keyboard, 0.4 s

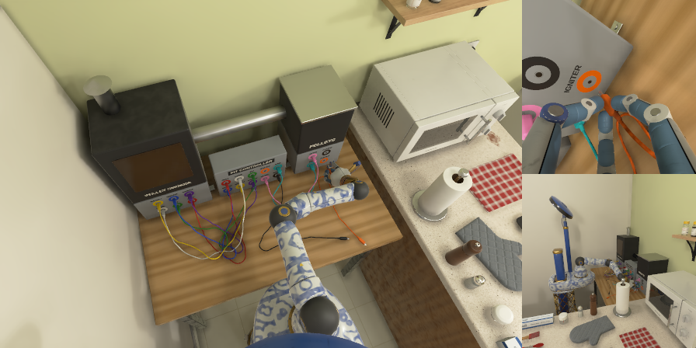R 291 1277 738, -26 65 72, 21 76 -61, 10, tips 0 -16 147, 12 5 147, -11 1 145. Base. Camera 1335, -1 87 49, 100 1 0

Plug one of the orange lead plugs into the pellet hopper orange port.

> a4 f2 w8 x10
